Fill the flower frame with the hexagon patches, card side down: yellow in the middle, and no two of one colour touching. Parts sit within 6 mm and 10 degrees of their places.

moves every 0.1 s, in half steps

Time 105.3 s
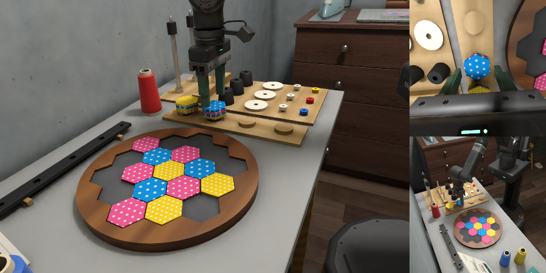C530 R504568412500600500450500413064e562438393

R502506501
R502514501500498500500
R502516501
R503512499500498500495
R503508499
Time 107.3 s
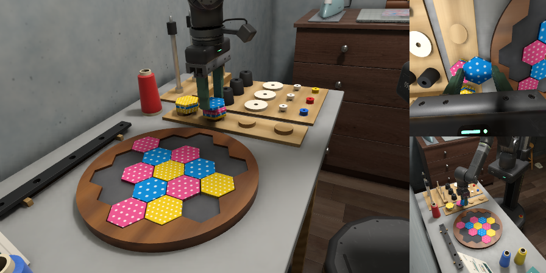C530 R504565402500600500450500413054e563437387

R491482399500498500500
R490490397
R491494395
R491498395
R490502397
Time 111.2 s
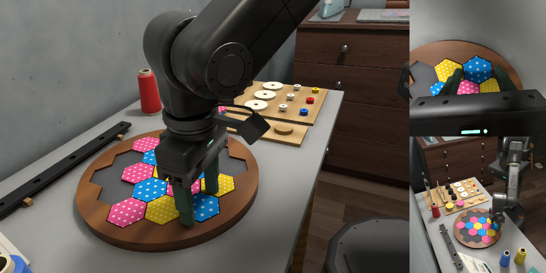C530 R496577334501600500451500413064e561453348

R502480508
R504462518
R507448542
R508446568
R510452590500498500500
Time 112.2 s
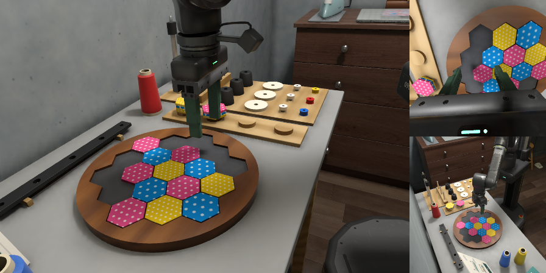C530 R500561371500600500454500411064e566437370

R513498607500496500500
R513502607
R514508608500498500500
R514514603502496501500
R511522593
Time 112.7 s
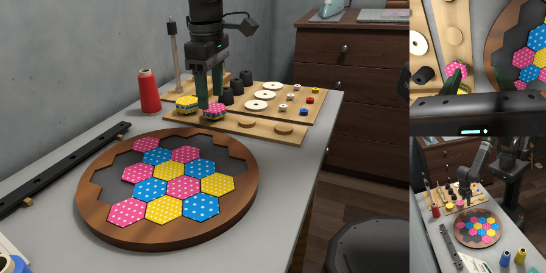C530 R503563399500600500457500410064e564435386

R508526577
R506526551
R505522528500500500500
R503514511
R503504504
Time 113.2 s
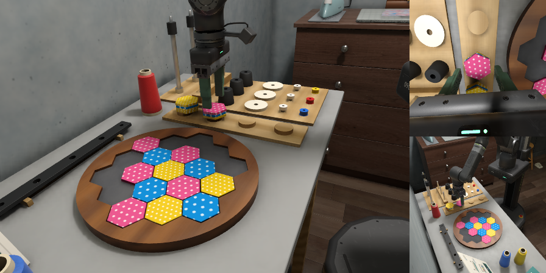C530 R505569412500600500457500410064e561439393

hold
hold
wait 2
R501498498
hold
R501500498
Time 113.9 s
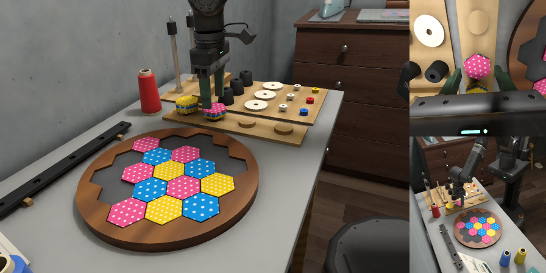C530 R505569412500600500457500410064e561439393

hold
hold
hold
R502506501500496500500
R502512501500492500500
R502514501500492500500
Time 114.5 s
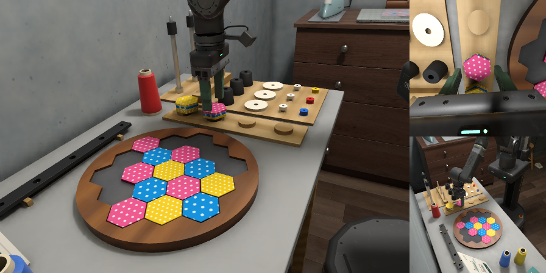C530 R504571412500600500460500408064e560440393

R502512501500496500495
R502510501
R501506498
R501502498
R503500499500500500495
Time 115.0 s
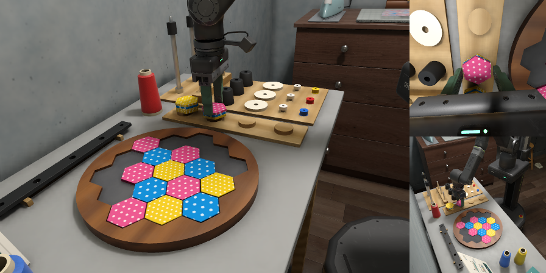C530 R504573412500600500461500408059e559442393

R502498501
R502498501500500500495
hold
R502498501500500500495
hold
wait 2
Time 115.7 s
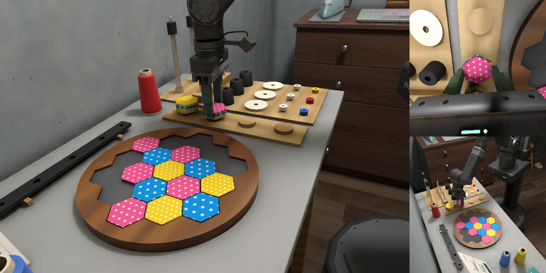C530 R504573412500600500461500408054e559442393

R502484492
R503468481
R507460454502502501500
R510464426500504500500
R511474408500504500500
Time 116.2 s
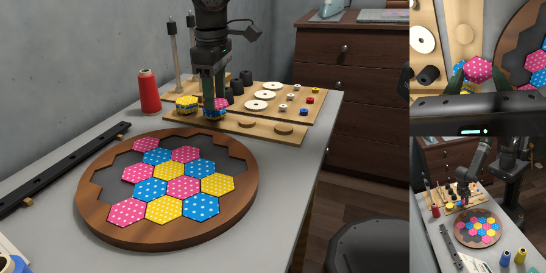C530 R505566402500600500460500408054e563436387

R510484401500506500500
R512494397500508500500
R513502396498508499500
R512512397498506499500
R512518402499506502500
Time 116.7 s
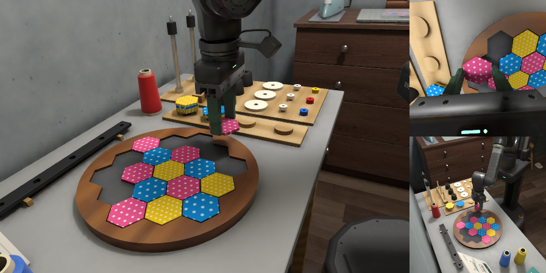C530 R508566372500600501454501411054e567435372

R510526414499506502500
R509532432
R507532458498502499500
R504526480
R501514494
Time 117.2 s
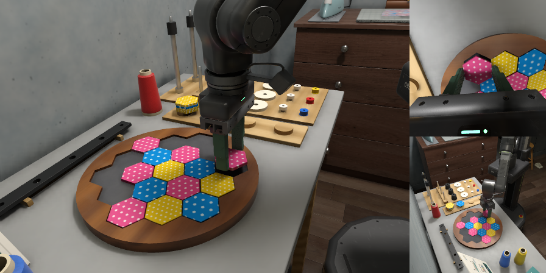C530 R510574359500600500451500413054e565440361

hold
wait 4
R503498504
hold
hold
hold
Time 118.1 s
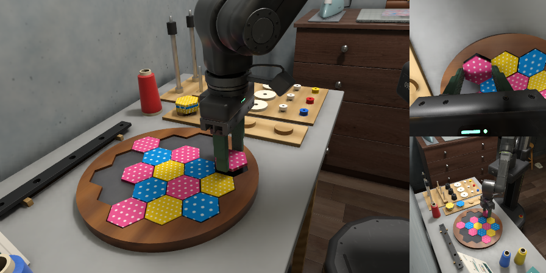C530 R510574359500600500451500413054e565441361

R502504501505500498500
R504508502509500496500
R502508501509500496500
R502504501506500497500
hold
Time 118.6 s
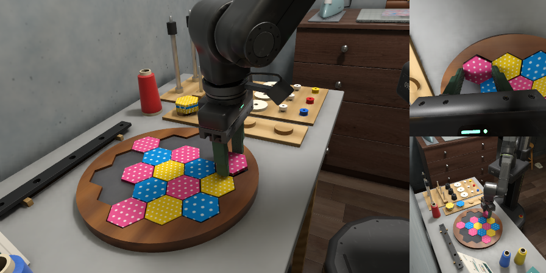C530 R510576359504600506452507413054e563443359

R502500501
R500500500
hold
R502500501495500504500
R502502501490500506500
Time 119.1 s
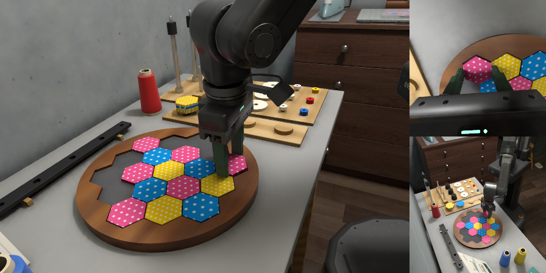C530 R510577359502600504451504413054e563443359

R504500502491500504500
R502500501494500503500
R502500501
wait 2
R502498501500500500510
hold
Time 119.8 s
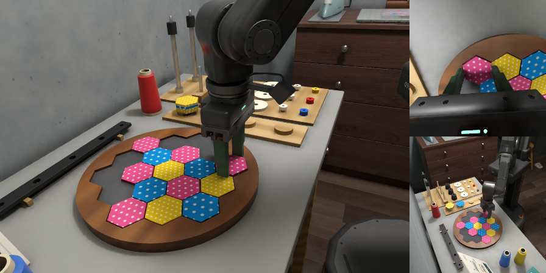C530 R510577359500600500451500413054e563442361

hold
hold
hold
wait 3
R502480505
R501462514
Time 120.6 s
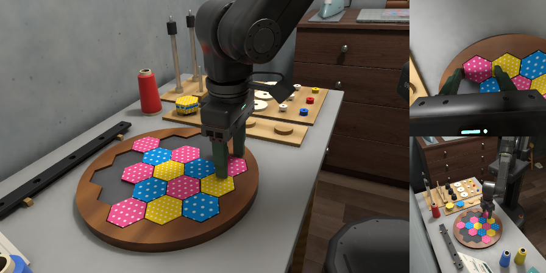C530 R510576359500600500451500413064e564442361

R499448540
R495444568
R493452589500498500500
R492468598
R491482604500498500500
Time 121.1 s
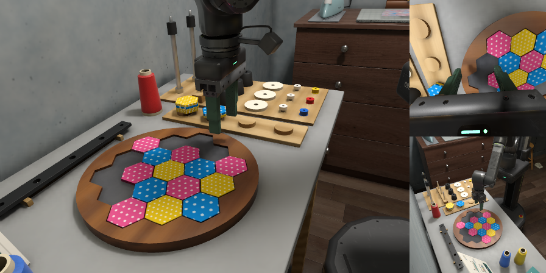C530 R508564377500600500452500412064e568434373

R490492606500496500500
R492502607
R492512603
R492520591500498500500
R493528576
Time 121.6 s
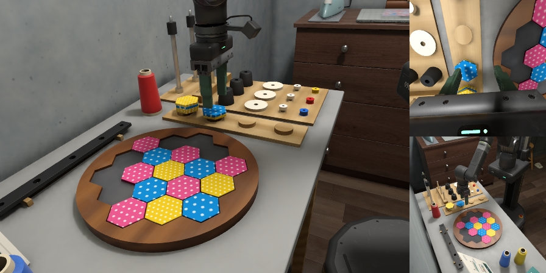C530 R505565405500600499454499411064e564436389

R496530550
R500526525
R502516508502500501500
hold
hold
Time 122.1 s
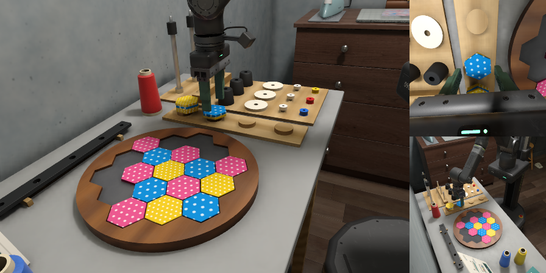C530 R505571412500600500455500411064e560440393

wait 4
R501498498
hold
hold
hold
R503506499500498500500
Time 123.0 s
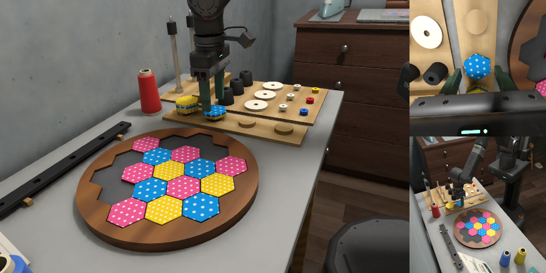C530 R504571412500600500455500411064e560440393

R503514499
R503516499500498500500
R502512501500498500495
R502508501
R502504501
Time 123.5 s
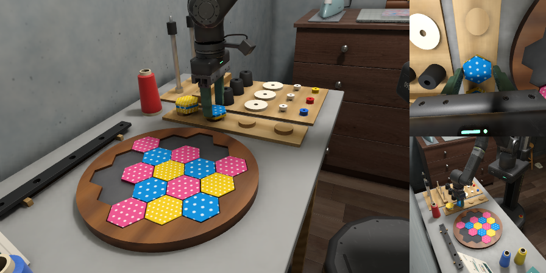C530 R505575412500600500456500410059e558442393

R503502499500500500495
hold
R503500499500500500495
hold
R503500499500500500495
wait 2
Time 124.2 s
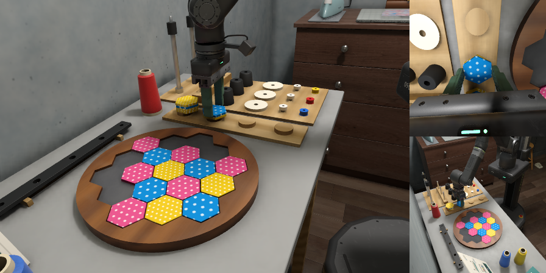C530 R505575412500600500456500410054e558443393

R495482493
R484466482
R463460459
R441464436
R428474422500502500500
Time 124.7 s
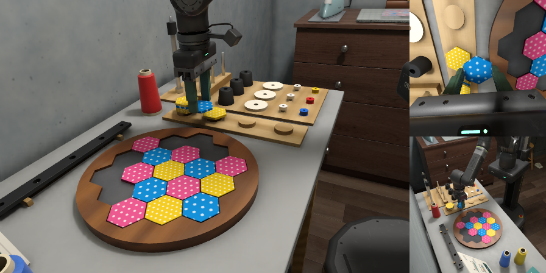C530 R495567401501600500456500410054e559442388

R426482419500504500500
R426490419499504502500
R424494418
R424500418499502502500
R426504419500504500500
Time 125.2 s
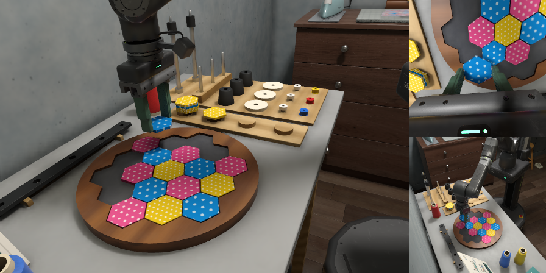C530 R474565379501600500453500412054e552453376

R426510419500504500500
R427514420499502502500
R434522428499502502500
R442526439499502502500
R461528458
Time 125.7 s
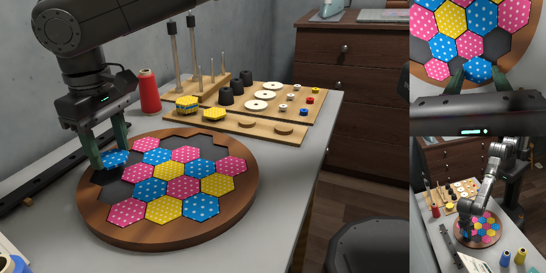C530 R456571359501600500451501413054e543477365

R480524478
R494512494
hold
R502498501
R502498501
R502500501
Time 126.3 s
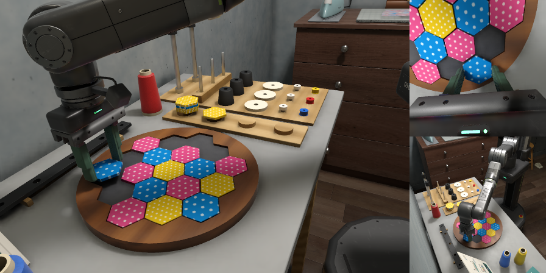C530 R454574357500600500451500413054e541484363

R501504503
R501510503
R501510503
R502508501
R504506502
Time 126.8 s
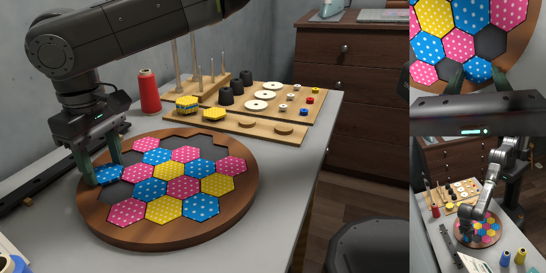C530 R453576358500600500451500413054e541486363

R504504502
hold
hold
R504498502
R504490502
hold
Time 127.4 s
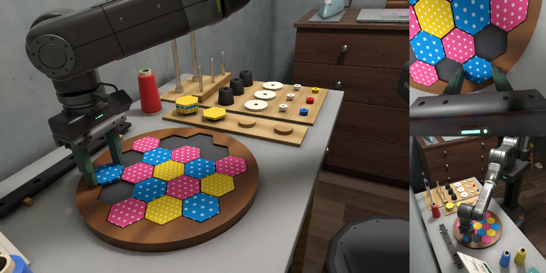C530 R454576358500600500451500413054e541485363

hold
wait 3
R503496504
hold
hold
hold
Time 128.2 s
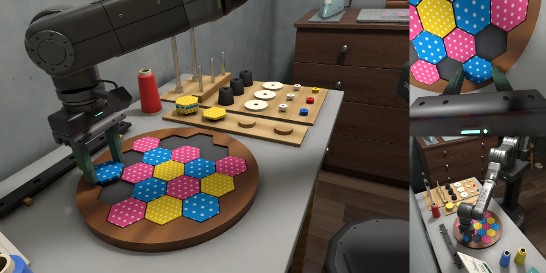C530 R454575358500600500451500413054e541485363

R502498501499500506500
R502498501501500512500
R502500501501500512500
R502502501
R502502501
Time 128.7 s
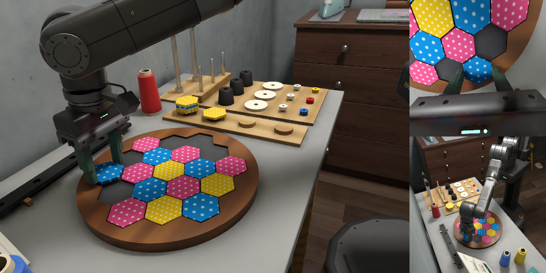C530 R453576358494600500451497413054e542480363

R504500502499500502500
hold
R504498502500500500500
R504502502501500494500
R502502501500500491500
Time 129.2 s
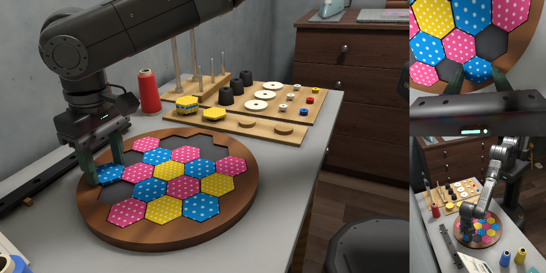C530 R454577358496600500451498413054e542480363

R502502501499500490500
R502502501499500493500
hold
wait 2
R504498502500500500510
hold
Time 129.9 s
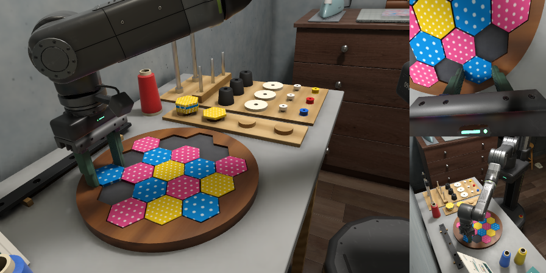C530 R454577358500600500451500413054e541485363

hold
hold
hold
hold
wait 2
R506482506
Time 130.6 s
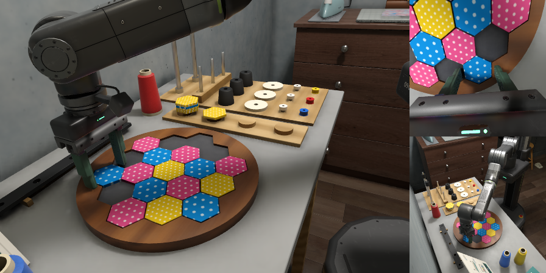C530 R454577358500600500451500413064e541485363

R511466513
R528454531
R548452551
R561456565500502500500
R568468568
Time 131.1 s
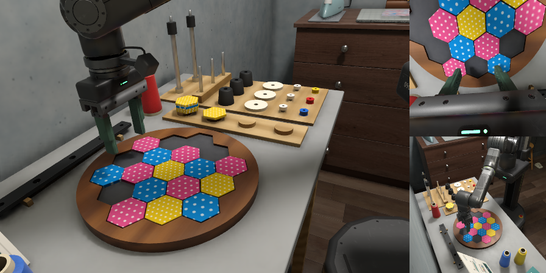C530 R465566369500600500451500413064e546466369

R570480572
R571486575
R572490578
R571494575
R571500575500502500500
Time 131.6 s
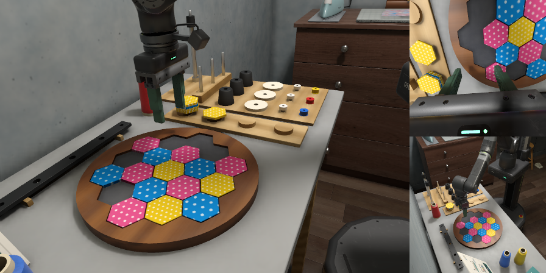C530 R484564390500600500451500413064e555448380

R571504575
R572510573
R570514572
R561520565
R549524552501502498500
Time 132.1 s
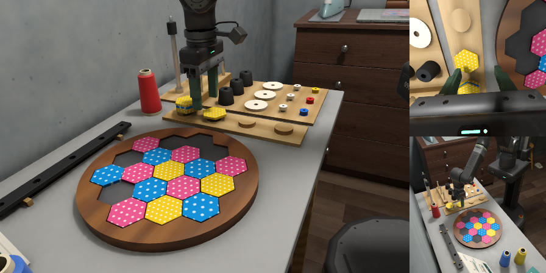C530 R501568408500600500450500414064e560440390

R534526534
R520524518
R508514507
hold
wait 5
R501500498
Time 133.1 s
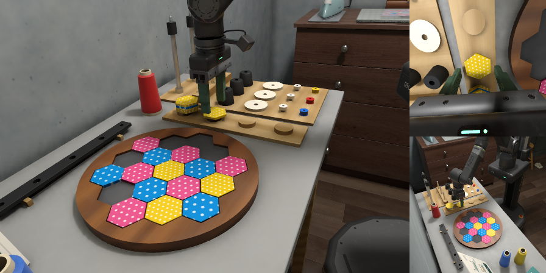C530 R505572412500600500449500414064e559441393

hold
hold
hold
R503506499500498500500
R503514499500496500500
R503516499
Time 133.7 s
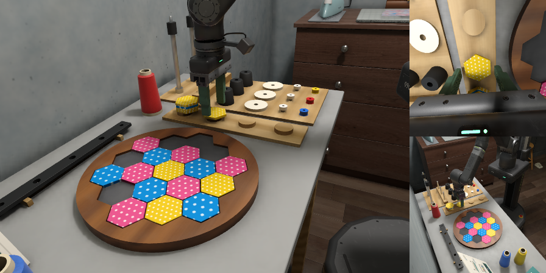C530 R505574412500600500450500413064e558442393

R503512499499498502495
R503508499
R502504501
hold
hold
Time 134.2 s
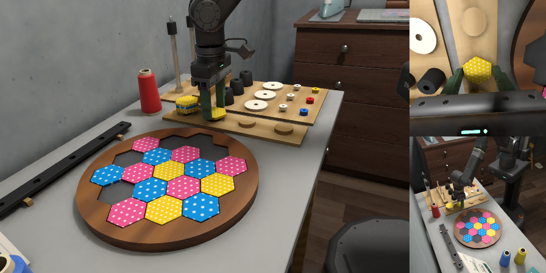C530 R505576412500600500451500413059e558443393

R503500499500500500495
hold
R503500499500500500495
hold
R503500499500500500495
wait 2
